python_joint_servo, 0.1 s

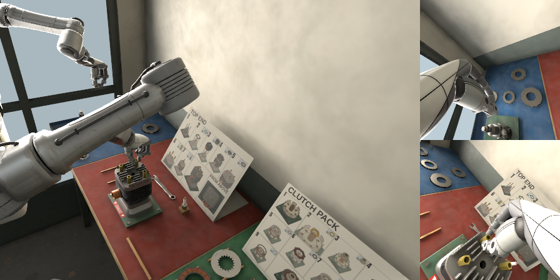R joints 112 31 -108 117 -126 53 -74, 490 45 1043, 0 1 -100, 92 39 0, 3, tips 16 37 134, 17 64 136, 7 47 81, -11 43 71. L joints 87 105 -83 122 -110 69 -107, 504 439 1169, 0 0 -100, -87 -50 0, 0, tips 19 -44 122, 20 -57 124, 7 -47 74, -11 -45 65. Torso joints 822. Base. Camera 155 -748 1757, 53 62 -58, 80 -59 11
right.servo_j([1.946, 0.534, -1.878, 2.049, -2.200, 0.934, -1.294])
right.gripper.move(0.003)
right.move_thumb(0.016, 0.037, 0.134)
right.move_index(0.017, 0.064, 0.136)
right.move_middle(0.007, 0.047, 0.081)
right.move_ring(-0.011, 0.043, 0.071)
left.servo_j([1.517, 1.825, -1.457, 2.127, -1.916, 1.204, -1.866])
left.gripper.move(0.000)
left.move_thumb(0.019, -0.044, 0.122)
left.move_index(0.020, -0.057, 0.124)
left.move_middle(0.007, -0.047, 0.074)
left.move_ring(-0.011, -0.045, 0.065)
torso.move(0.822)
base.move(0.000, 0.000, 0.000)

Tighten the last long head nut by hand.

right.servo_j([1.939, 0.422, -1.831, 1.974, -2.042, 1.222, -0.992])
right.gripper.move(0.000)
right.move_thumb(0.018, 0.051, 0.130)
right.move_index(0.020, 0.050, 0.131)
right.move_middle(0.007, 0.047, 0.077)
right.move_ring(-0.011, 0.043, 0.068)
left.servo_j([1.516, 1.825, -1.458, 2.126, -1.916, 1.203, -1.866])
left.move_thumb(0.019, -0.046, 0.121)
left.move_index(0.020, -0.055, 0.123)
left.move_ring(-0.010, -0.045, 0.066)
